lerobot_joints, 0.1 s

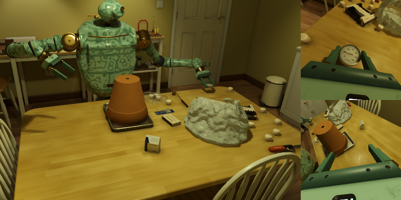R joints 36 84 -13 117 -74 70 -60, 459 -287 325, 35 74 -57, 91 -42 0, 104. L joints -25 31 69 82 -109 69 -79, 243 723 69, 81 17 -56, 20 -98 -1, 63. Torso joints 266. Base. Camera 1797 -364 810, -84 33 -43, 35 94 4
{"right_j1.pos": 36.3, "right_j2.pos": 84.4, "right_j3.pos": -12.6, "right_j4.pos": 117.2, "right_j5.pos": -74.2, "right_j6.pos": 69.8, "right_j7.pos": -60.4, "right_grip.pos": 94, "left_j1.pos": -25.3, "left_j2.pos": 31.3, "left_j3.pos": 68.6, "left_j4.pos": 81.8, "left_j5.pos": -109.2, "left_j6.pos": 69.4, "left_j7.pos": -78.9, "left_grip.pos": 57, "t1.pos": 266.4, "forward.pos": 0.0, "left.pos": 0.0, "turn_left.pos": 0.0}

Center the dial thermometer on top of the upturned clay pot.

{"right_j1.pos": 36.3, "right_j2.pos": 84.4, "right_j3.pos": -12.6, "right_j4.pos": 117.2, "right_j5.pos": -74.2, "right_j6.pos": 69.8, "right_j7.pos": -60.4, "right_grip.pos": 94, "left_j1.pos": -29.5, "left_j2.pos": 29.8, "left_j3.pos": 68.1, "left_j4.pos": 91.3, "left_j5.pos": -106.6, "left_j6.pos": 73.5, "left_j7.pos": -79.5, "left_grip.pos": 48, "t1.pos": 266.4, "forward.pos": -0.1, "left.pos": 0.0, "turn_left.pos": 0.0}
